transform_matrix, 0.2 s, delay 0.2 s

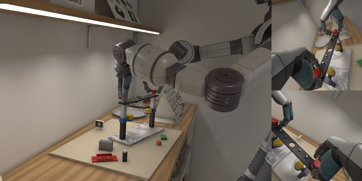R 620 78 1060, 0 -1 -100, 99 -11 0, 39, tips 21 29 153, 34 87 154, 9 88 155. L 709 322 1058, 0 0 -100, -47 88 1, 39, tips 22 -28 153, 34 -87 155, 9 -87 155. Base. Camera 303 1468 1327, 28 -94 -19, -95 -30 5
right matrix: 0.107 0.994 -0.005 0.620 0.994 -0.107 -0.008 0.078 -0.008 -0.004 -1.000 1.060; gripper: 0.039; thumb: 0.021 0.029 0.153; index: 0.034 0.087 0.154; middle: 0.009 0.088 0.155
left matrix: -0.884 -0.467 -0.003 0.709 -0.467 0.884 0.005 0.322 0.000 0.006 -1.000 1.058; gripper: 0.039; thumb: 0.022 -0.028 0.153; index: 0.034 -0.087 0.155; middle: 0.009 -0.087 0.155
base: 0.000 0.000 0.000

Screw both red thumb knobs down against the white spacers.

right matrix: -0.567 0.824 -0.001 0.619 0.824 0.567 -0.003 0.077 -0.002 -0.002 -1.000 1.062; gripper: 0.038; thumb: 0.021 0.028 0.153
left matrix: -0.370 -0.929 -0.004 0.707 -0.929 0.370 0.010 0.321 -0.008 0.008 -1.000 1.061; thumb: 0.022 -0.027 0.153; index: 0.034 -0.088 0.155
